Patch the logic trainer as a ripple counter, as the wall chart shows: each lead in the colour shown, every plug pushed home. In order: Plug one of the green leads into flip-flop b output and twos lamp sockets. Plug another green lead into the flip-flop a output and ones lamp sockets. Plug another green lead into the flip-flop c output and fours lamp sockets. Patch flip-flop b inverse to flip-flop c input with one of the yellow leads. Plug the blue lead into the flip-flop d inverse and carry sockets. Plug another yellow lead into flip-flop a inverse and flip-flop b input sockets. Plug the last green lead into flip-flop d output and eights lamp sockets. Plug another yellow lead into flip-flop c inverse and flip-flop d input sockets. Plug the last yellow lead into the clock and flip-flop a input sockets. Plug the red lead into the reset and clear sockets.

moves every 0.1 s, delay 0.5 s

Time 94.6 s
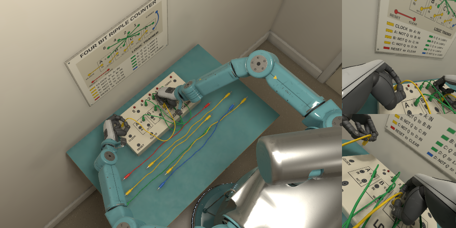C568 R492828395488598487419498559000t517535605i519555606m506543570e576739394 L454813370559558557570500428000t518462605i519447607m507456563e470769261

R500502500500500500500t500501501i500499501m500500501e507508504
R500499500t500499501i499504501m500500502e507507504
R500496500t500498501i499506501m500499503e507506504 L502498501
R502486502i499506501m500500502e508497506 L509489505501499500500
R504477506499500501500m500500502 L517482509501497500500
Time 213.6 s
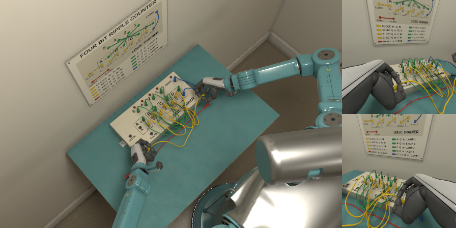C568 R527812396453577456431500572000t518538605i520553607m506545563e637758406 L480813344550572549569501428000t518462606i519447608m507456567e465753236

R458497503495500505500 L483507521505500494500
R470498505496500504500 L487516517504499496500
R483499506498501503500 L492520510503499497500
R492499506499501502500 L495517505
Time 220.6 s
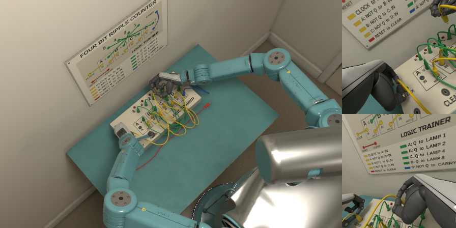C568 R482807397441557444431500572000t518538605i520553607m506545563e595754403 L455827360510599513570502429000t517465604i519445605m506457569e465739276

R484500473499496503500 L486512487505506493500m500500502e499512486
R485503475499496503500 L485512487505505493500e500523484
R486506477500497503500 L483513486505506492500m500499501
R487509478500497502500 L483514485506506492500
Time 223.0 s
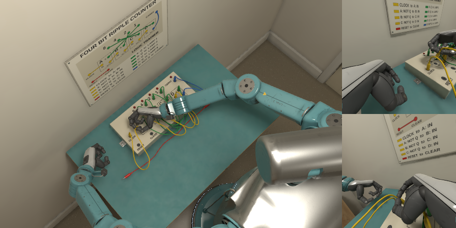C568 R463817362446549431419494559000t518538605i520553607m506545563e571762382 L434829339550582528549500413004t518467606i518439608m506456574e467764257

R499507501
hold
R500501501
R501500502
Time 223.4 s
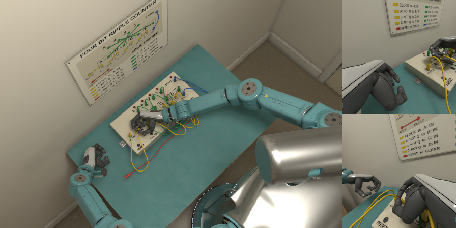C568 R464824362444553436420486558000t518538605i520553607m506545563e574770381 L434829339549582528549500413004t518467606i518439608m506456574e467764257

R501499505499500499500
R501497507498500496500
R501496510498500494500
R502497512498500494500
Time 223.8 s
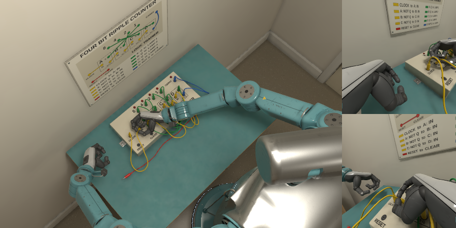C568 R464826362444553436420486558000t518538605i520553607m506545563e572770379 L434829339549582528549500413004t518467606i518439608m506456574e467764257

R503498512498500495500
R502501510498500496500t500505498i500496498
R502504508499500496500i500495498
R502507505504500494500i500494497
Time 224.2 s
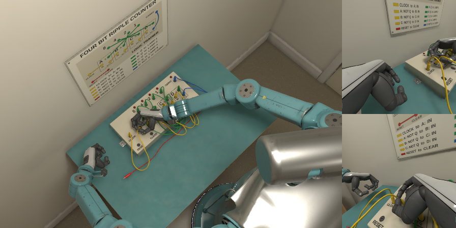C568 R465825364446554435419490558000t518538605i520553607m506545563e572767380 L434829338549582528549500413004t518467606i518439608m506456574e467764257

R502508504508500492500t499506498e499494502
R502506503506500494500m500501500e500497502
Re500500501
hold
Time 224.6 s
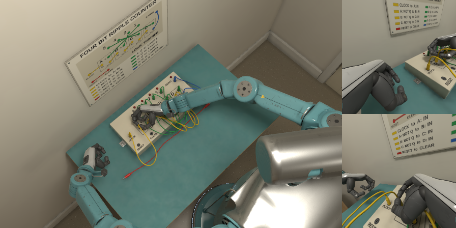C568 R465824368450555433419497559000t519537606i520553607m506545563e569761381 L434829338549582528549500413004t518467606i518439608m506456574e467764257

hold
hold
hold
hold
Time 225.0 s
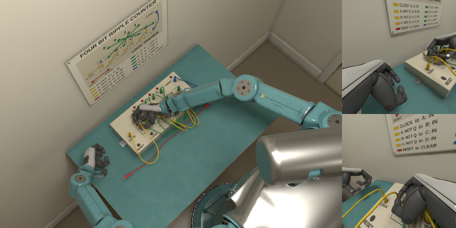C568 R466825369454564438419499559000t518537606i519554608m506545563e568758381 L434829338549582528549500413004t518467606i518439608m506456574e467764257

hold
hold
hold
R500502501500500500500t500506498i501495497m500500501 L505498497497498504500
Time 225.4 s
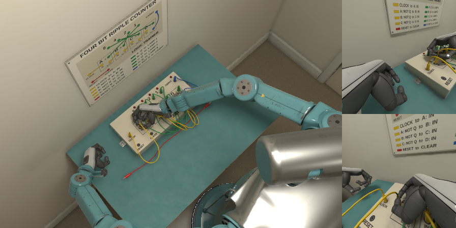C568 R466825369454564438419499559000t518537606i519554608m506545563e568758381 L434829338549582528549500413004t518467606i518439608m506456574e467764257

R500500500501500500500t499502499i500500499m500501503 L512495492493496508500
R500498500506500496500t499497500i499506499m500499508 L519493488491494511500
R501497500512500491500t499495501i499507500m500499507 L522493487491494513500e490456477
R500497500513500491500t500495501i499507500m500499505 L521494489492494511500e492457490
R500498499511500492500i500503501m500500503 L519496489493495508500e496468494
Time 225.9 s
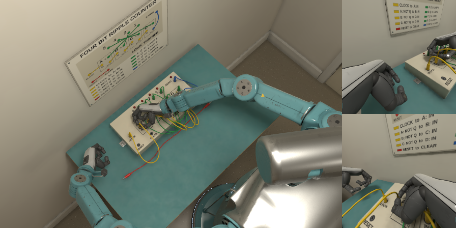C568 R466825369454564438419499559000t518537606i519554608m506545563e568758381 L434829338549582528549500413004t518467606i518439608m506456574e467764257

R500499499510500492500t500499500i500501500m500500503e490484494 L519497489493496508500e498481494
R500499499511500491500e491486492 L521495488492495510500e500492489
R500500498513500489500t500502500i500498500m500500502e491490490 L522494487491494512500
R499499498515500488500t500505500i500495500e491495488 L521492488492494513500
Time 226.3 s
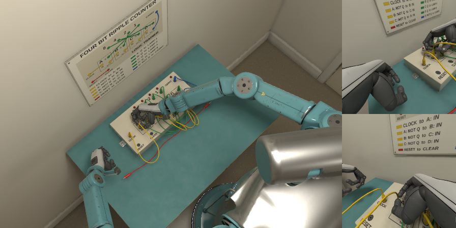C568 R466825370458572445419498559001t518535606i518558607m507544569e567754382 L441827334534592520555498417004t518467606i518439608m506456574e463750245

R499501498515500488500e492501487 L519493489492494512500
R500501499515500488500i501495500e492504486 L515494492494495509500
R500500500514500489500i501495500e492506485 L511497494496497505500
R499500499509500493500t500496500i501495500 L505499497498499502500
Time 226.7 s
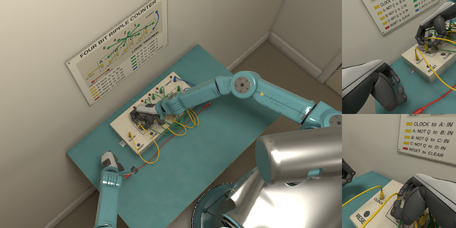C568 R466825370468585458419499559005t518532607i518562608m507543573e563748380 L449825329520597512561497421004t518467606i518439608m506456574e462741241

R499501499t500498499i500499499 L501500499499500501500
R501506500t500503497i500496497m500500499e501509500
R501511500t501508496i501494496m500500497e503513499
R502514499t501508497i501493497e502514497
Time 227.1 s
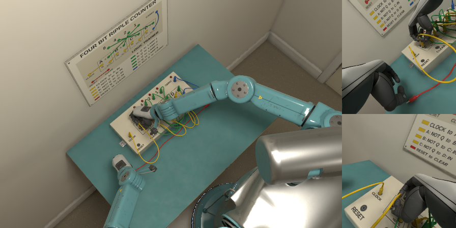C568 R467826370484596478419500559000t518537607i518557608m507543574e560747374 L457822324502600502568500427004t518467606i518439608m506456574e463742239

R503518498t501505499i501496499m500500497e502514496
R503519498t500503500i500497500m500500497e502514496
R504519498500500499500m500500497e502514497
R503519498 L499501501
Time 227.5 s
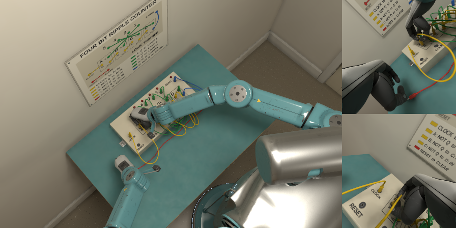C568 R467826371490598486419500559000t518535606i519553607m507543574e558750371 L458822323500600500569500428004t518467606i518439608m506456574e463742240

R503519498
hold
hold
hold
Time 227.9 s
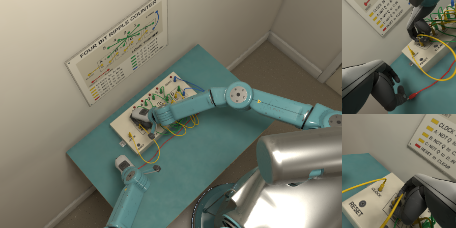C568 R467828371488598486419498559000t518536604i519554605m507544569e559754371 L458822323500600500569500427004t518467606i518439608m506456574e463742240

hold
L497501502
hold
hold
hold
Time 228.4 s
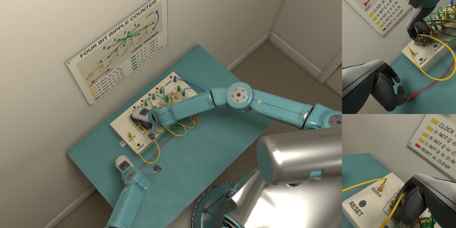C568 R467828371488598487419498559000t518536604i519555605m507544568e559754371 L458822323500600500569500428004t518467606i518439608m506456574e463742240

R502510499500500499500t500502501i500498501
R500502500500500500500t500501500i500499500e503505503
R499499500t500499500i500501500e504506503 L498501501
R500496500t500498500i500502500e503503503
R502485503e506498510 L500500500
R506475506501501500500i499503500m500500501e511495519
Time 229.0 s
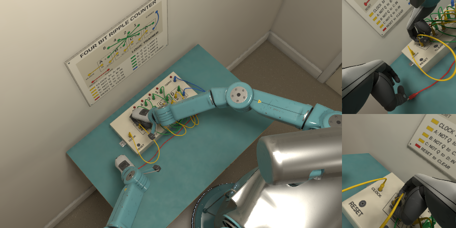C568 R467828371488598487419498559000t518536604i519555605m507544568e559754371 L458822323500600500569500427004t518467606i518439608m506456574e463742240

R517470511502502499500t500500501i499503501m500500503e519494529
R528471514502503498500t500497501i499506501m500500505e526490535
R540481515502503498500t499492502i498510502
R549494512502503497500t499487502i498514501
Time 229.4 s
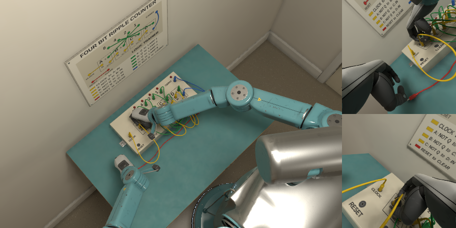C568 R467827371488598487419498559000t518535604i519555605m507544568e560755372 L457822323500600500569500428004t518467606i518439608m506456574e463742240

R554501511502503497500t498484503i498517502m499500502
R554502511502503497500t497484509i498518510e538495528
R554503511501503496500t497487510i498513511e538494524
R554503510501503496500t498492508i499507508e538495520
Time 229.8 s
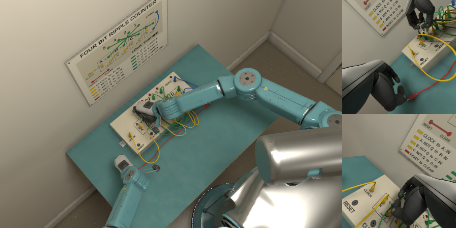C568 R474815375489599490421498561003t518534605i518559606m507543571e568752384 L457822323500600500569500427004t518467606i518439608m506456574e463742240

R554505510502503497500i500502503e538497517
R554508511502503497500t501498502e539498515
R553511511502504496500
R552512511502503496500
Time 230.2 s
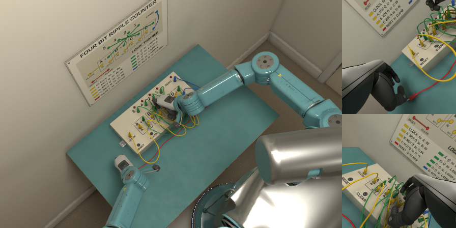C568 R495814381491599494424497564030t516516610i516579611m506543574e584750398 L457822323500600500569500427004t518467606i518439608m506456574e463742240

R548513509501502497500
R542514508501502498500
R530511506501502498500e523501501
R519507504e514497501
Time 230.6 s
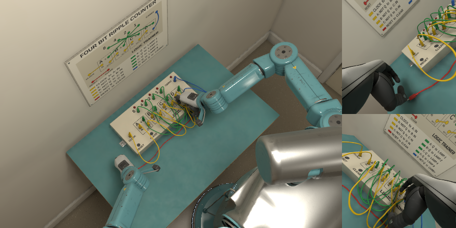C568 R518815386495600497427498568042t514508618i515586619m506543574e601749406 L457822323500600500569500427004t518467606i518439608m506456574e463742240

R509503502500501499500e507499500
Re502501500
hold
hold
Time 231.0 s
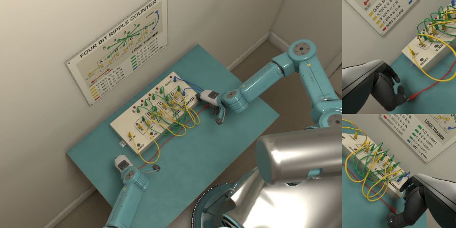C568 R539820391498600500429499571042t515507619i515586619m506543574e618750409 L457822323500600500569500427004t518467606i518439608m506456574e463742240

hold
hold
hold
L501500499
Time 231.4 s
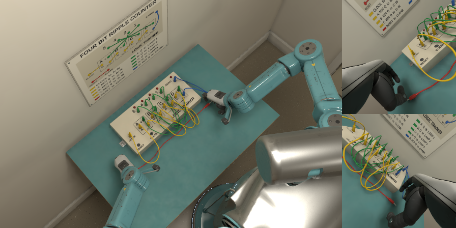C568 R544822392500600500430499572042t515507619i515586619m506543574e622750410 L457822323500600500569500428004t518467606i518439608m506456574e463742240

L502499499
hold
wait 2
R497514502
R494528504
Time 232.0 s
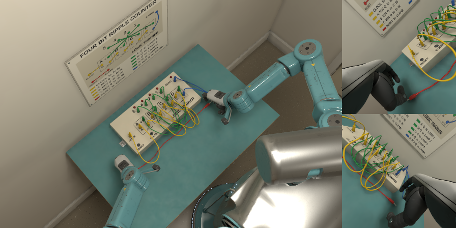C568 R544822392500600500430500572042t515507619i515586619m506543574e622750410 L458822323500600500569500428004t518467606i518439608m506456574e463742240

R494533505
R495531504e492514496
R498528502e493512496
R500524499
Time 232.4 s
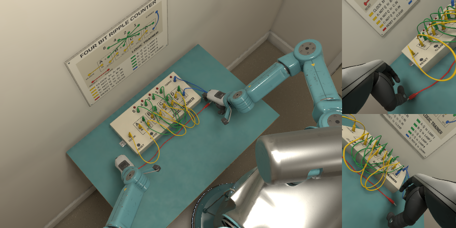C568 R544823392500600500430499572042t515507619i515586619m506543574e622750410 L458822323500600500569500428004t518467606i518439608m506456574e463742240

R503516496
R506508494
R508502491
R509501490
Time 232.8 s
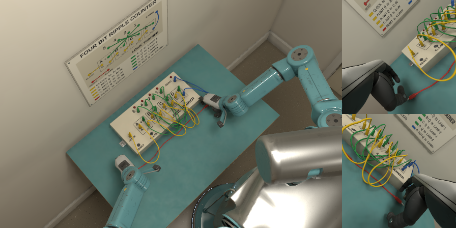C568 R542836394500600500430500572042t515507619i515586619m506543574e618756408 L458822323500600500569500428004t518467606i518439608m506456574e463742240

R510501491
R510501490
R511502490i500498500
R511502490
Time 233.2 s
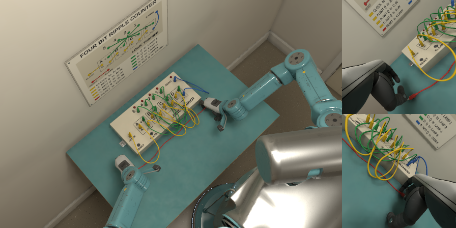C568 R543842392500600500430500572042t515507619i515586619m506543574e618761406 L458822323500600500569500428004t518467606i518439608m506456574e463742240

R511502490i500497500e503500500
R510501491499500499500t500502496
R505493496t501509488
R499484503t501512488i500497500
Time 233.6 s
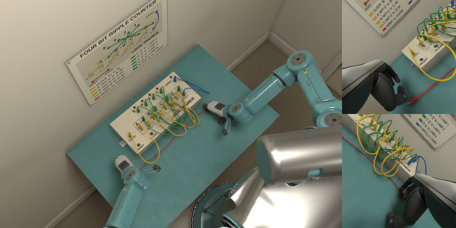C568 R548842387499600501430499572044t515507619i515588619m506543574e621762406 L458822323500600500569500428004t518467606i518439608m506456574e463742240

R490478513t501511492
R485479518t501509497
R486483517t501511499
R490489513t501508500e496489503
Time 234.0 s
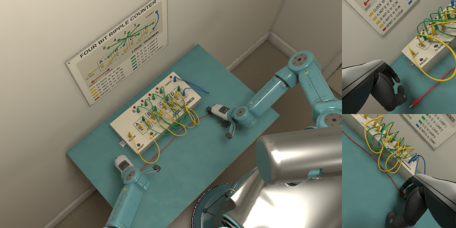C568 R551841384499600501430499572042t515509617i515588619m506543574e622762406 L458822323500600500569500428004t518467606i518439608m506456574e463742240

R495495507
R498498502
hold
Rt500498500
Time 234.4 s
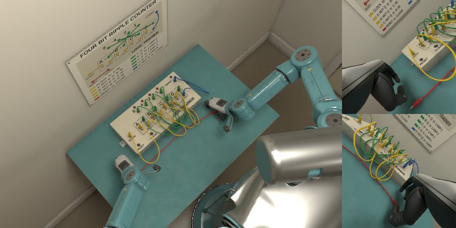C568 R547833389500600500430500572027t516523606i515586619m506543574e622757408 L458822323500600500569500428004t518467606i518439608m506456574e463742240

Rt499492500i500496500m500500499
Rt499492500i500498497m501500500
Rt500499500i501493489
Rt501507500i501491489
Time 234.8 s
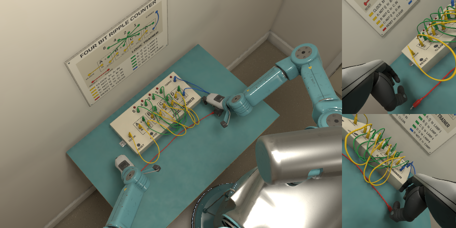C568 R545831392500600500430500572020t517529606i515586619m506543574e621755408 L458822323500600500569500428004t518467606i518439608m506456574e463742240

Ri501490493
Ri501491498m499500500
Ri501489500
R500501500500501500500t499495500i500498499 L501503499
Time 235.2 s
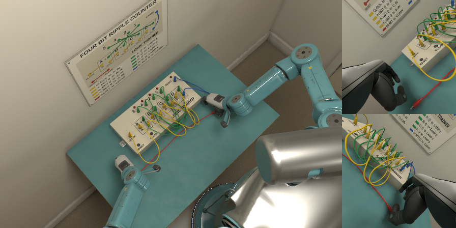C568 R545831392500600500430500572025t516523607i515583617m506543574e621755408 L458822323500600500569500428004t518467606i518439608m506456574e463742240

R500503500500505500500t500496499i501496498m500500498 L503510497
R501506500500510500500t500497500i500496500m501500500 L505517496500499500500
R501509500500513500500t501503500m500500501 L507523495
R501511501500515500500i500496501 L509527494500499500500
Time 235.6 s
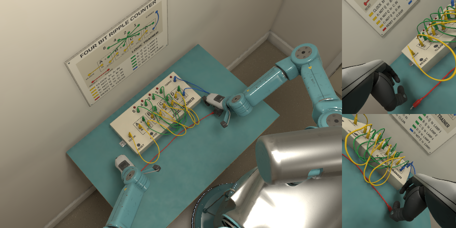C568 R545831392500600500430500572011t517530607i517570608m506543574e621755408 L458822323500600500569500428004t518467606i518439608m506456574e463742240

R502515500500514500500t500504500i500497500 L508529493500498500500
R501518500501510500500t500503500e490513495 L506529495501499501500
R500521500501505501500t500503500e492511495 L504527498e502514507
R500521500501502501500t500500499i500497499m500501500 L501523499e502511508
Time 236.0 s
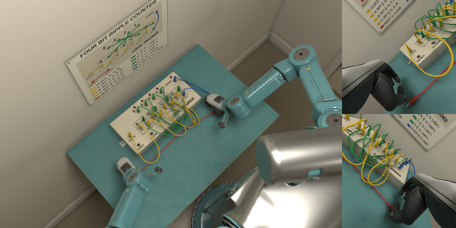C568 R545833392500600500438500578012t517527606i518565607m506543573e620756408 L460827322500600500569500428004t518467606i518439608m506456574e463744240

R501517500t500499500i500499500 L500517500e502509505
R501512500t500499500 L500511499e502508503
Rt500503499i500497499m500500499 L500505499e501503502
Rt500502500i500501500m500500501 Le500500501
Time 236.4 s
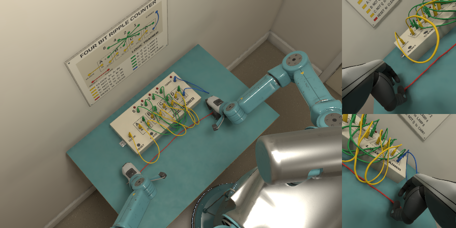C568 R545839392500600501453499588006t517531607i518562608m506543574e616762406 L463840319499600501570501429004t518467606i518439608m506456574e464751241

Rt500502499i500498499m500499500
R500501499t501504499i501496499m500500497 Lt500496500i500504500
Rt501505498i501494498m500500497 L500501500t500495500i501505500
Ri501495498m500500497
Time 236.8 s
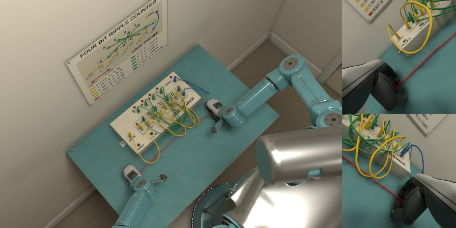C568 R545846392499600501453498588006t517531606i518560607m506544574e614766404 L463846319499600501570501429004t518467606i518439608m506456574e465755244

Rt500504499i500496499m500500497 Li500505500
Rm500500497 L500501500500500500500i500504500
Rt500503499i500497499m500500497 Lt500503500i499500500
Rt500504499i500496499m500500497 Lt500499499i500503499m500500499
Ri501496499m500500497 Lt501495497i501505497m500500497
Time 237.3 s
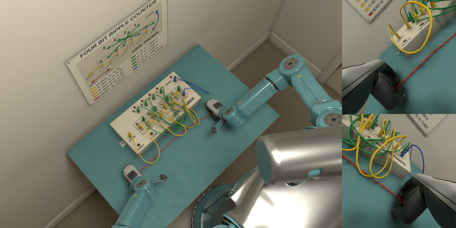C568 R545846392499600501453498588000t518536605i519556606m506543571e614766404 L463846319499600501570501429000t518464606i518442608m506456574e465755244

Rm500500497 L501501499t501493497i501507497
Rt500504498i501495498 Lm500500497
Rm500501498 Lm500500497
Rt500505498 Lm500500497
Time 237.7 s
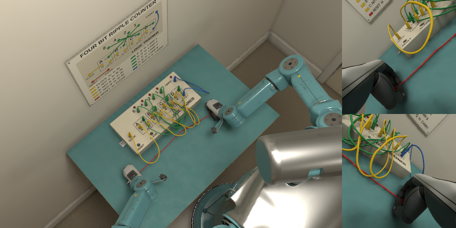C568 R545846392499600501453498588000t518538605i519554606m506543568e614766404 L463846320499600501570501429000t518463606i519445608m506456574e465755244

Rm500501499 Lm500500497
R502499498 L501499498m500500497
R507493493 L507493492501500500500
R512488487499499502500t501504499i501496499 L514488484502500499500m500500497
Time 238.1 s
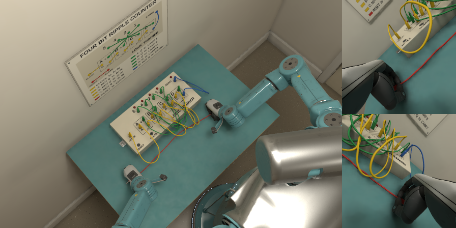C568 R545846392499600501453498588000t518538605i519554606m506543564e614766404 L463846319499600501570501429000t518462606i519447607m507456571e465755244

R518488482497498504500t500502499i500497499m500500501 L523488475504500496500
R520489479495498507500m500500502 L528489471506500493500
R516484481493497510500e529492503 L525484476509500490500m500499498
R508477487491496511500t501504499i501496498m500500502 L518477485511500488500
